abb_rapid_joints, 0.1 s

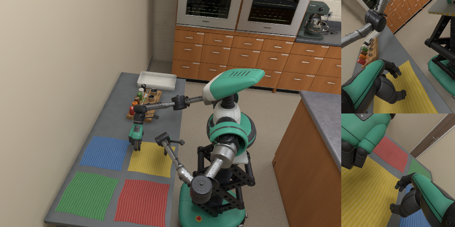R joints 71 7 -54 73 75 -78 -36, 528 100 84, -1 2 -100, 4 100 2, 42, tips 15 18 124, 24 75 125, 7 75 125, -10 40 66, -21 39 60. L joints 74 67 -69 127 105 -64 -39, 362 112 87, 0 -2 -100, 4 100 -2, 42, tips 15 -18 124, 24 -76 125, 6 -75 125, -10 -40 66, -22 -39 60. Torso joints 229. Base. Camera 312 1149 1190, 3 -78 -62, -99 -10 7
T_ROB_R: MoveAbsJ [70.9,7.4,-53.5,72.7,75.4,-78.5,-35.9], vmax, fine, tool0;
T_ROB_R: g_MoveTo 42.0;
T_ROB_R: Set_thumb [15.1,18.1,124.3];
T_ROB_R: Set_index [23.5,74.9,125.2];
T_ROB_R: Set_middle [6.6,75.4,125.2];
T_ROB_R: Set_ring [-9.8,40.5,66.3];
T_ROB_R: Set_little [-20.8,38.7,59.8];
T_ROB_L: MoveAbsJ [73.9,67.3,-68.7,126.9,105.0,-63.7,-39.1], vmax, fine, tool0;
T_ROB_L: g_MoveTo 42.0;
T_ROB_L: Set_thumb [15.2,-18.4,124.4];
T_ROB_L: Set_index [23.7,-75.6,125.2];
T_ROB_L: Set_middle [6.4,-75.2,125.2];
T_ROB_L: Set_ring [-10.0,-40.2,66.2];
T_ROB_L: Set_little [-21.5,-38.8,60.0];
Set_torso [229.2];
Set_base [0.0,0.0,0.0];

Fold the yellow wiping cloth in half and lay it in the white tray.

T_ROB_R: MoveAbsJ [68.2,7.4,-54.5,71.8,73.9,-75.7,-37.3], vmax, fine, tool0;
T_ROB_R: g_MoveTo 42.3;
T_ROB_R: Set_thumb [15.2,17.8,124.4];
T_ROB_R: Set_index [23.5,75.0,125.1];
T_ROB_R: Set_middle [6.5,75.5,125.3];
T_ROB_R: Set_ring [-9.9,40.5,66.5];
T_ROB_R: Set_little [-21.3,38.6,59.7];
T_ROB_L: MoveAbsJ [70.2,67.5,-70.5,125.7,102.5,-61.1,-42.7], vmax, fine, tool0;
T_ROB_L: g_MoveTo 42.3;
T_ROB_L: Set_thumb [15.3,-17.8,124.5];
T_ROB_L: Set_index [24.0,-75.8,125.2];
T_ROB_L: Set_middle [6.6,-75.3,125.3];
T_ROB_L: Set_ring [-10.1,-40.3,65.7];
T_ROB_L: Set_little [-21.4,-39.0,59.5];
Set_base [0.0,0.1,0.0];
